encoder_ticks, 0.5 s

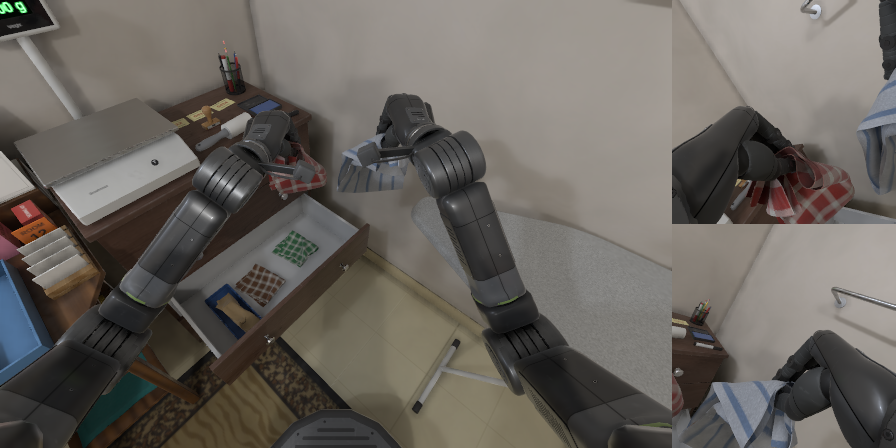R joints 36 12 -24 113 2 -65 30, 591 -91 1114, 63 20 -75, 76 3 65, 2, tips 16 27 124, 21 42 123, 4 44 124, -12 47 122, -28 90 109. L joints 39 22 -35 112 3 -61 43, 588 87 1084, 62 -21 -76, -77 6 -64, 0, tips 15 -35 127, 22 -49 125, 4 -49 127, -12 -47 121, -28 -90 109. Torso joints 345. Base. Head 0 49. Camera 78 1 1438, 65 0 -76, 0 -100 0
2463,2181,1775,3329,2066,1305,2388,2,16,27,124,21,42,123,4,44,124,-12,47,122,-28,90,109,2490,2299,1653,3319,2080,1357,2538,0,15,-35,127,22,-49,125,4,-49,127,-12,-47,121,-28,-90,109,345,0,0,2048,2048,2603

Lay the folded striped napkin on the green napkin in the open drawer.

2462,2182,1776,3332,2066,1304,2388,0,16,29,123,21,42,123,5,43,124,-12,48,122,-28,90,109,2490,2298,1653,3321,2077,1354,2538,0,17,-60,118,20,-39,121,5,-43,123,-12,-47,121,-28,-91,109,345,38,41,2167,2048,2602
